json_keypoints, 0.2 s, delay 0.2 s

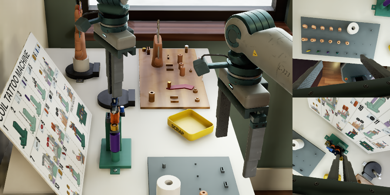R 713 -113 173, 0 0 -100, 27 -96 0, 12. L 528 196 178, 0 0 -100, 0 -100 0, 128. Base. Camera 914 925 767, -23 -83 -50, -97 25 1
{"right": {"points": [712.6, -112.2, 292.7, 708.5, -97.4, 172.7, 717.0, -127.7, 172.8]}, "left": {"points": [527.8, 195.8, 297.6, 527.6, 121.9, 177.5, 527.4, 269.9, 177.7]}, "base": [0.0, 0.0, 0.000]}

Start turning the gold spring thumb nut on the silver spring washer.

{"right": {"points": [713.0, -112.5, 294.5, 709.4, -98.8, 174.5, 717.3, -126.7, 174.5]}, "left": {"points": [527.7, 196.0, 297.6, 527.6, 122.0, 177.6, 527.4, 270.0, 177.7]}}
